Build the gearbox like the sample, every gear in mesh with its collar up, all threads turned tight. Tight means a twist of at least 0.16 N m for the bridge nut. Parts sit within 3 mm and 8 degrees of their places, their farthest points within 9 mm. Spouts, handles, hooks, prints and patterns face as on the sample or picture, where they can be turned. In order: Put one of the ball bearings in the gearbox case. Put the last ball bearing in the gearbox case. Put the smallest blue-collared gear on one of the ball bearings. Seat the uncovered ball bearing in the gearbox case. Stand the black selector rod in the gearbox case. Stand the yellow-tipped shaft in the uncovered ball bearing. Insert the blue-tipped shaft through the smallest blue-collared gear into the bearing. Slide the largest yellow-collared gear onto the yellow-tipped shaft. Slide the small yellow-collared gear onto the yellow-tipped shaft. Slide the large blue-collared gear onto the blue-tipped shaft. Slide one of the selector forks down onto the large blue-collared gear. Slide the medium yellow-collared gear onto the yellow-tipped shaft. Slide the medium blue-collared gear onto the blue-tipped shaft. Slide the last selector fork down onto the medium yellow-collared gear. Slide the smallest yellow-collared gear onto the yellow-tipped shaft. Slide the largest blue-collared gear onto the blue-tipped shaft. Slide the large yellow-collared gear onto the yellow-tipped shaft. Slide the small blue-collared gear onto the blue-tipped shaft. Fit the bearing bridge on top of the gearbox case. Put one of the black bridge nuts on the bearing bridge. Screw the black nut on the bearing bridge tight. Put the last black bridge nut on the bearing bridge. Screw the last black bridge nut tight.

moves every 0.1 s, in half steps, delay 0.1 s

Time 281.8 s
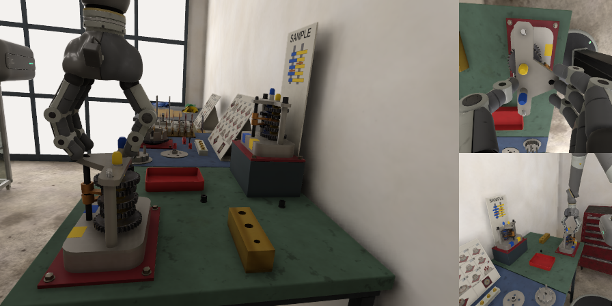C514 R451528362498600499402498481059t500459676i530537678m500542679r470538678e415380408

R500482500t500501500m500501500
Rm500504501
hold
R502500500m500503501
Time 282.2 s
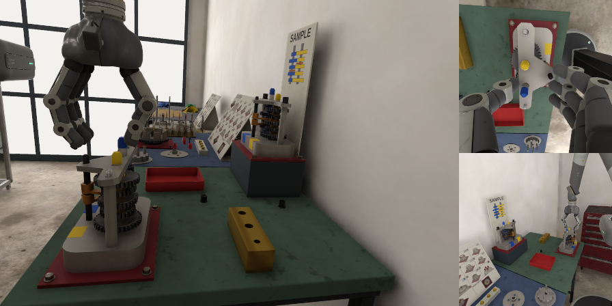C514 R451524362498600499402498481052t500460676i530537678m500535677r470538678e411378409

Ri500501500r500501500
Rt500493503i500512502m500509503r500513503
Rt500476505i500537502m500525504r500536504
Rt500459503i500565493m500537502r500566492
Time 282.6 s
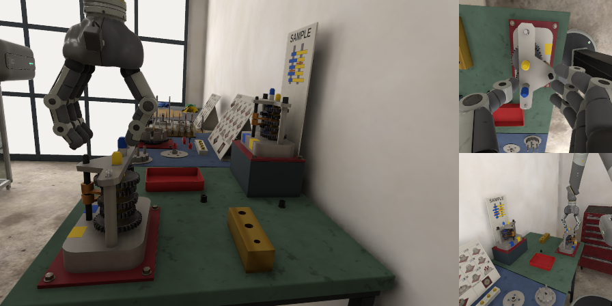C514 R451524362498600499402498481061t500457677i530543679m500541680r470544680e411378409

Rt500455498i500574477m500544497r500566483
Ri500552478m500532496r500546481
Ri500522487r500519489
Rt500491497i500510492r500508493
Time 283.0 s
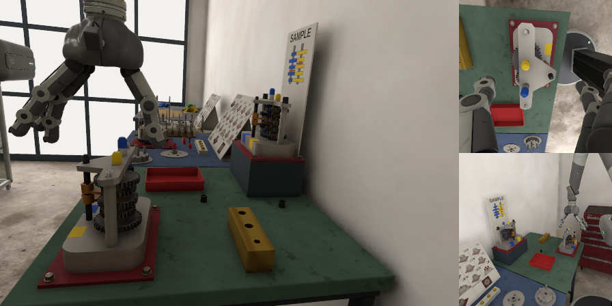C514 R451524362498600499402498481151t500413678i530619662m500587679r470615666e411378409

Rt500496498r500507494
Rt500502499m500496500r500511490
R500494502t500511500m500488500
R503490504500498500500
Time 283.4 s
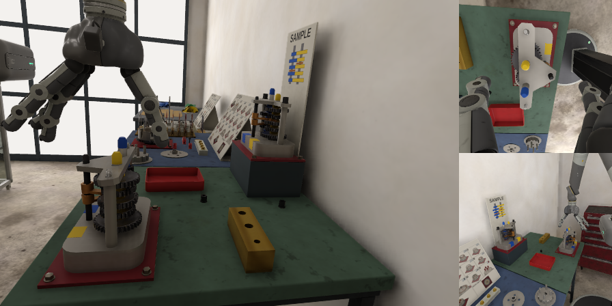C514 R451524362498600499402498481152t500410676i530624657m500588679r470617664e411378409

R510488513500492500500t500510499m500490499
R519488523500484500500t500508499m500490499
R528488534500476500500t500507499m500489499
R537488545500470500500t500506500m500488500
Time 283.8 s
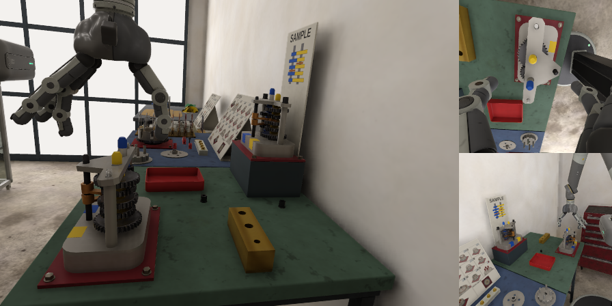C514 R454521366498600499404498472126t500423676i530625657m500573678r470619662e409377410

R542490552500464500500t500507500m500488500
R547492557502462500500t500507500m500487501
R547490557502462500500t500508499m500488500
R547490559500460500500t500508499m500488500
